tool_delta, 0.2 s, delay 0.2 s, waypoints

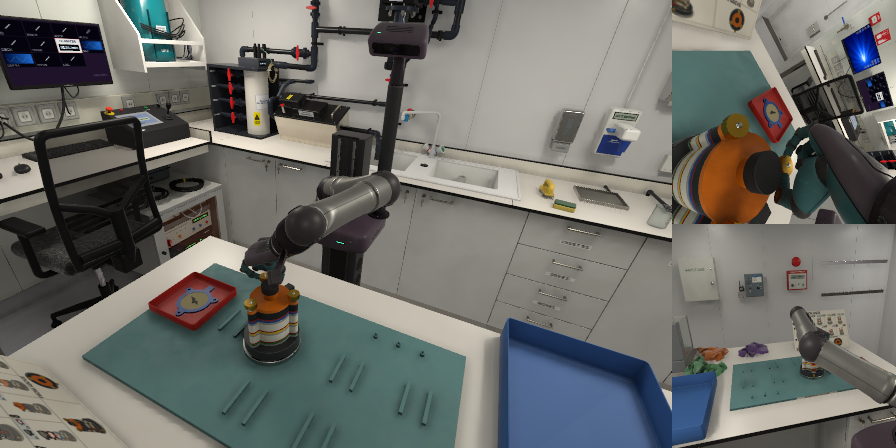R -138 498 626, 8 94 33, -97 -1 25, 10, tips 13 30 107, 19 64 107, 7 45 63, -10 43 56, -22 42 50. Base. Camera 661, 3 47 88, 100 -6 0

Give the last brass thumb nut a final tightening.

R500499500507499517490t508525483i504474483m500500500r500500500l500500500 B500500500
